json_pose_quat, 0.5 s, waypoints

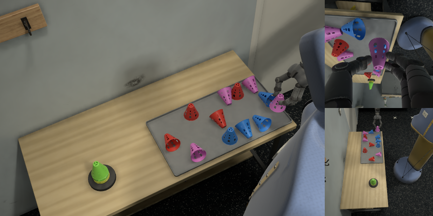R 330 -635 156, 26 46 -85, -87 50 0, 32, tips 0 -29 176, 15 27 178, -15 23 178. Base. Camera 56 487 1570, 39 -45 -80, -82 -57 -8
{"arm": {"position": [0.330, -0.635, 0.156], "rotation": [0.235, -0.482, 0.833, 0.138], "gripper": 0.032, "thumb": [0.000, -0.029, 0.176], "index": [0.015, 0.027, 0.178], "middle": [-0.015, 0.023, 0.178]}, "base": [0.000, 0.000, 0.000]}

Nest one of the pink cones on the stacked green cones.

{"arm": {"position": [0.358, -0.596, 0.168], "rotation": [0.235, -0.482, 0.833, 0.139], "gripper": 0.017, "thumb": [0.000, -0.023, 0.174], "index": [0.015, 0.022, 0.177], "middle": [-0.015, 0.019, 0.177]}}
